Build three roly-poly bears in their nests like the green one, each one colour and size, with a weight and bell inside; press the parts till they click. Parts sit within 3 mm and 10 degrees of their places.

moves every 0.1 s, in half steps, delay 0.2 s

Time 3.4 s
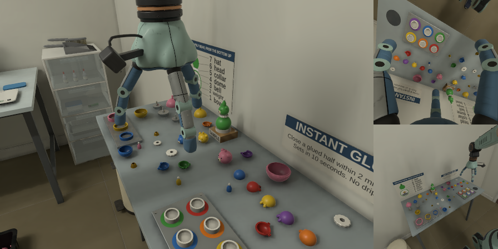C528 R495544340501600501457500590142t500418647i571541647m429541647e413452331

hold
B505500501
B517500504
B532500507
B545501509
B553501511
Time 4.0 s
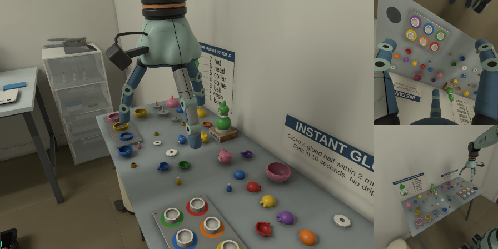C528 R503544346501600501456500590142t500418647i571541647m429541647e420452335

B554501511
B549501510
B538501508
B523500505
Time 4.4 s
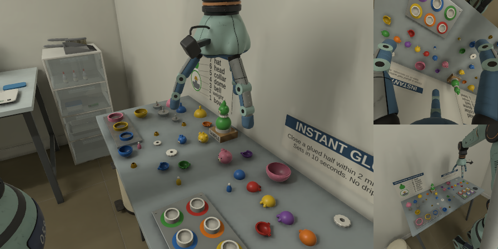C528 R524544360500600500453500588142t500418647i571541647m429541647e440452346

hold
hold
hold
hold
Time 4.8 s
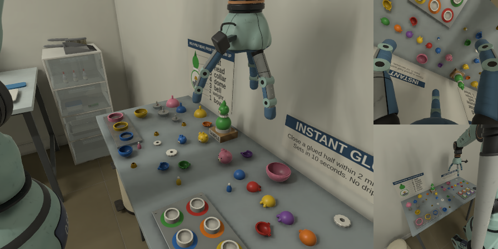C528 R526544362500600501453500588142t500418647i571541647m429541647e445452349

hold
hold
hold
hold
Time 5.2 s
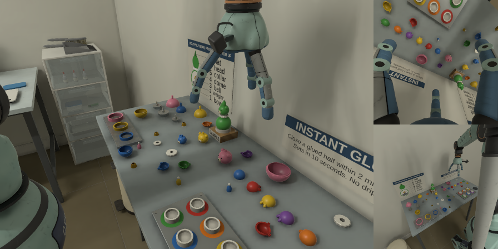C528 R526544362501600501453500588142t500418647i571541647m429541647e445452349

hold
R502500502t500508500i493496500m507496500
R506500503t500512500i490494500m510494500
R511500505t500511500i490495500m510495500
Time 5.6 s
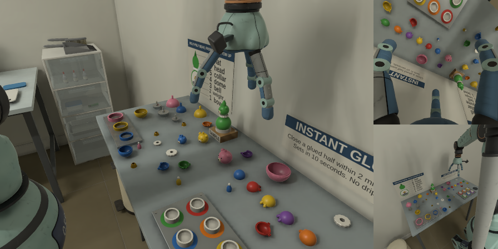C528 R526544362501600501453500588142t500420647i569540647m431540647e445452349

R515500506500498500500t500508499i491495499m509495499
R519502509t500506500i491495500m509495500
R521504509500498500500t500505500i491494500m509494500
R522512511t500506500i490494500m510494500
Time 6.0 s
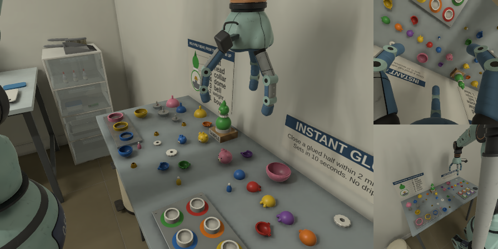C528 R529544364500600501452500588114t500434647i556532647m444532647e448454350

R522522511500498500500t500507500i490494500m510494500
R524532511t500508500i490494500m510494500
R524538511500498500500t500508500i496498500m504498500
R522544511t500508500i496498500m504498500
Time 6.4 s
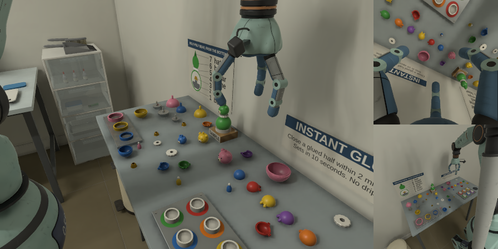C528 R534549366500600500451500587090t500442647i544525647m456525647e454457351

R521546509500498498500t500508500
R523546509500498498500t500499500i496498500m504498500
R524546511500498500500t500510498i482490496m518490496
R522546511500498500500t500504499i495497499m505497499
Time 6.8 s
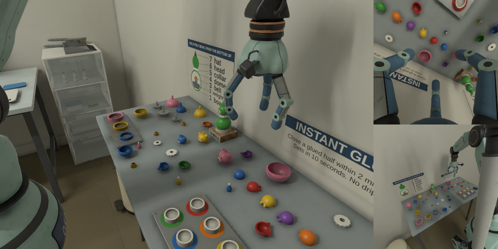C528 R539558369500600500450500586079t500450647i540523647m460523647e461462353

R522546511t500516498i487492497m513492497
R521546509500498500500t500499501i509505502m491505502
R523546509
R524546511500498498500
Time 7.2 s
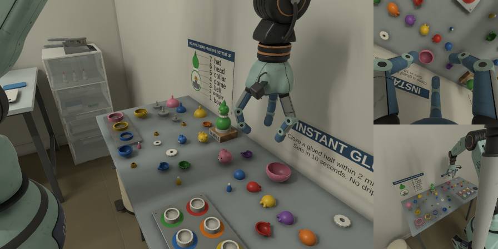C528 R545570371499600500448500586061t500459646i532519646m468519646e468468355

R522546511500498498500
R522546511500498500500
R524546511502498500500
R521546509502498500500
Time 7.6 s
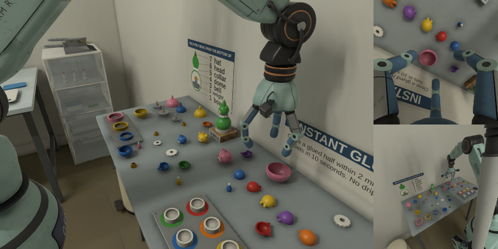C528 R549579373500600500447500585074t500455647i539522647m461522647e475475357

R521544509500498500500
R519542509
R517536508500498498500
R513524506
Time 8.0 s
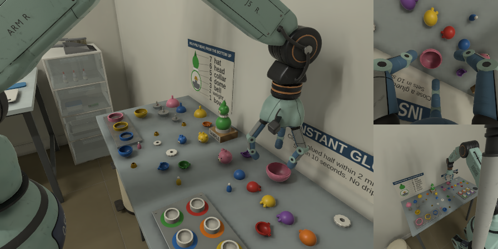C528 R554590376499600500446500584074t500455647i539523647m461523647e481483358

R506514503
R502508502
hold
hold
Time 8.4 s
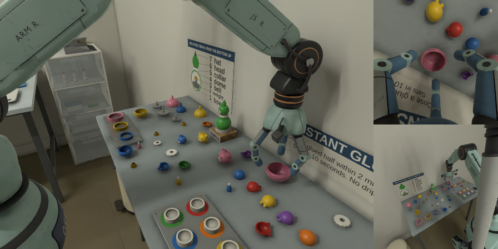C528 R556593376500600500445500584074t500455647i539523647m461523647e483486359

hold
R502500502
R506504503
R507508505
R505514505t500501500i499499500m501499500
R505522503t500505500i494497499m506497499
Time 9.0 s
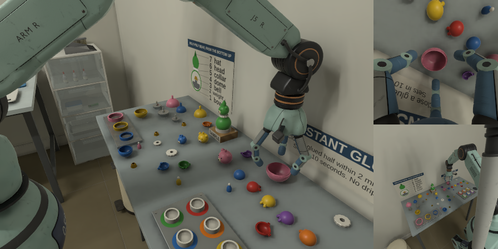C528 R557593377500600500445500584074t500455647i539523647m461523647e484487359

R502528502i496498500m504498500
R500528500i495497499m505497499
R500522500t500501500i499500500m501500500
R500510500i501500500m499500500
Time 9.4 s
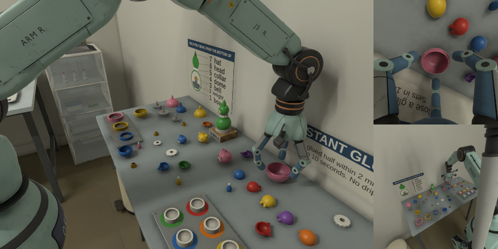C528 R557598378500600500445500584066t500459647i535520647m465520647e486490360

hold
R500500500
Rt500505500i496498500m504498500
hold
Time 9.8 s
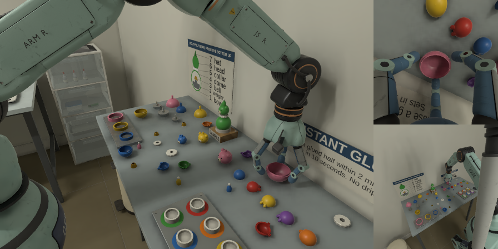C528 R557600378500600500445500584065t500459647i535520646m465520646e486491360

Rt500505500i496498500m504498500
Rt500505500i496498500m504498500
Rt500501500i499499500m501499500
Rt500505498i494496498m507496498
Rt500509497i488493496m512493496
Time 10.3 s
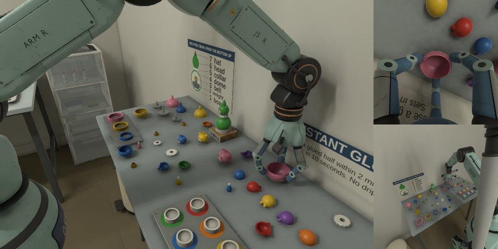C528 R557600378500600500445500584055t500465646i531518646m469518646e486491360

Rt500512496i485492495m515491495
Rt500511497m514492496
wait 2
R500494500
R500486500
R498478500
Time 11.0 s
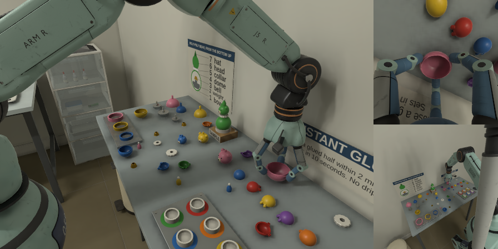C528 R557600378500600500445500584054t500466646i530518646m470518646e486491360

R496470503
R485464510
R470460520
R448462535
